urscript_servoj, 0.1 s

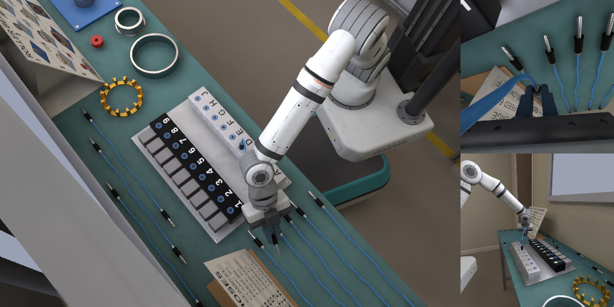R joints -28 26 106 49 43 80, 505 368 63, -3 57 -82, -100 -4 1, 12. Torso joints 412. Base. Camera 719 547 1195, -16 -35 -92, -93 37 2
servoj([-0.4888, 0.4560, 1.8462, 0.8617, 0.7552, 1.4024])
rq_move(227)
set_torso([0.412])
set_base([0.000, 0.000, 0.0000])

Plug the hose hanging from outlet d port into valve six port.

servoj([-0.4658, 0.4200, 1.6968, 0.4117, 0.9415, 1.8021])
rq_move(255)
